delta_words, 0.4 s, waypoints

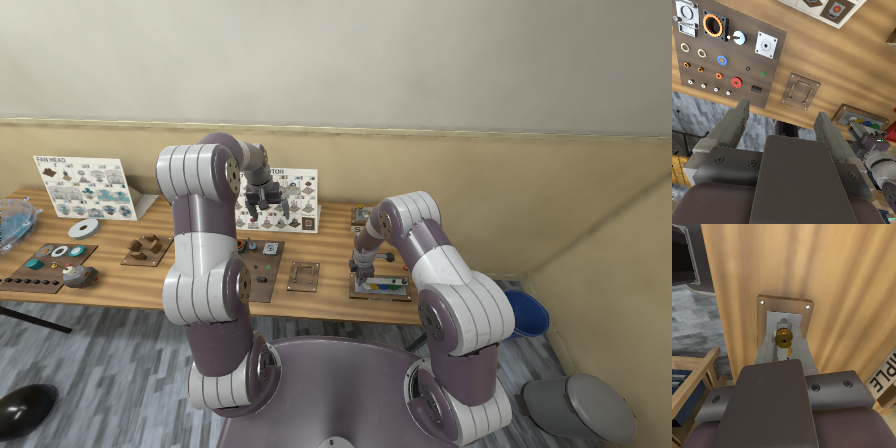R 92 766 387, 0 100 1, -23 -1 97, 24. L -215 556 504, 0 100 0, 100 0 9, 94. Base. Camera 861, 0 77 64, 100 0 0

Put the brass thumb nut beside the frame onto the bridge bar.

R down 1 cw 52 close 24 L right 0 B500500500
